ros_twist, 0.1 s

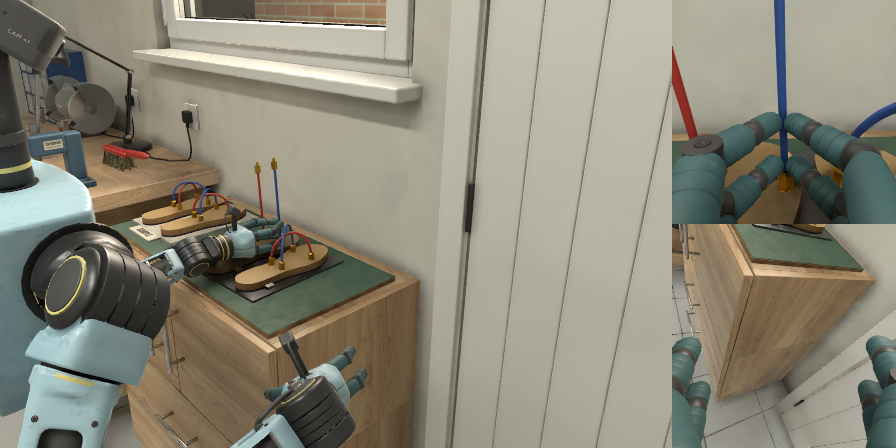R 338 -235 70, 56 68 -48, 83 -41 38, 112, tips 19 -66 131, 19 66 131, -19 66 131, -19 -66 131. L 634 262 80, 100 -1 0, -1 -100 -3, 1, tips 18 8 132, 19 -9 132, -19 -8 132, -19 10 133. Base. Camera -99 -772 599, 62 69 -37, 74 -67 -1

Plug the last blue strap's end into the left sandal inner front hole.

right_twist: {linear: {x: 0.000, y: 0.000, z: 0.000}, angular: {x: -0.01, y: 0.03, z: 0.00}}
right_gripper: {position: 0.112}
right_thumb: {thumb_x: 0.000, thumb_y: 0.000, thumb_z: 0.000}
right_index: {index_x: 0.000, index_y: 0.000, index_z: 0.000}
right_middle: {middle_x: 0.000, middle_y: 0.000, middle_z: 0.000}
right_ring: {ring_x: 0.000, ring_y: 0.000, ring_z: 0.000}
left_twist: {linear: {x: 0.000, y: 0.000, z: 0.000}, angular: {x: 0.00, y: 0.00, z: 0.00}}
left_gripper: {position: 0.000}
left_thumb: {thumb_x: 0.000, thumb_y: 0.000, thumb_z: 0.000}
left_index: {index_x: 0.000, index_y: 0.000, index_z: 0.000}
left_middle: {middle_x: 0.000, middle_y: 0.000, middle_z: 0.000}
left_ring: {ring_x: 0.000, ring_y: 0.000, ring_z: 0.000}
cmd_vel: {linear: {x: 0.000, y: 0.000}, angular: {z: 0.00}}
